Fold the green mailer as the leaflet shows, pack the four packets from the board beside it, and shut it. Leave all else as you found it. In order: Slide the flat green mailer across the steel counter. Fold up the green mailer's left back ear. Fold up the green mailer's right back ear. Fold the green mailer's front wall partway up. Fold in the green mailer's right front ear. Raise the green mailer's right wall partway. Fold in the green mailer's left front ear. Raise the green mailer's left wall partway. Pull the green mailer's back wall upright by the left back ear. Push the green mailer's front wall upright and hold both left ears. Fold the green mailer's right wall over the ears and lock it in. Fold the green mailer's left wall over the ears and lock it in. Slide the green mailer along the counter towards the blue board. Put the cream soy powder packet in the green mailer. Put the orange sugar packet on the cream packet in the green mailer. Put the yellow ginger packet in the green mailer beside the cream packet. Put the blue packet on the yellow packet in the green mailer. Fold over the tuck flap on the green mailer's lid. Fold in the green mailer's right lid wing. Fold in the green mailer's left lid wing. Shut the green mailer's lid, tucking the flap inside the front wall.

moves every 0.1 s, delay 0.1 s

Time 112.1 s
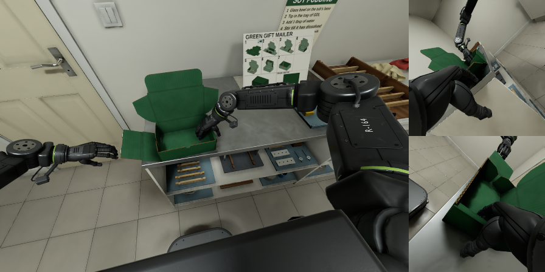C552 R505625351512599503401512489074t513496605i517584605m503581605r490584602l477584588e580549319 L407620319534592520411539475064t513499605i518423605m503422605r490422602l477421590e373562239 E488552

Rm501510501 L514500495500498499500
L519500493
Rm501510501 L522497494500498499500
Rm501511501 L522487498500499500500
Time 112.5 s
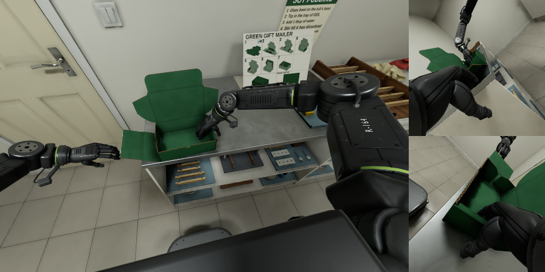C552 R505625351511599503401512489076t512495604i517584605m503582605r490584602l477584588e580549319 L410620318535592520412539474064t513499605i518423605m503422605r490422602l477421590e372562237 E488552

Rm501511500 L522476504
L523468509500500501500
Rm501512500 L525465513
L527467515
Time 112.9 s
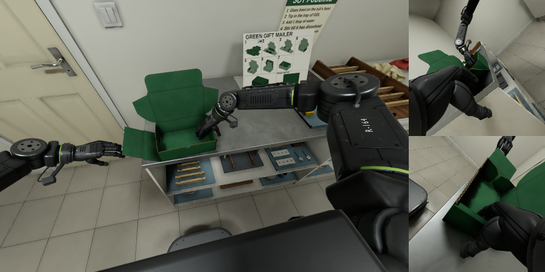C552 R506625352512599503401512490076t513495605i517584605m503582605r490584602l477584588e580549319 L417614318534592521412538473064t513499605i518423605m503422605r490422602l477421590e372560237 E488552

L529469516
L532473517
Rm502512500 L534476518500500500500
L536479519
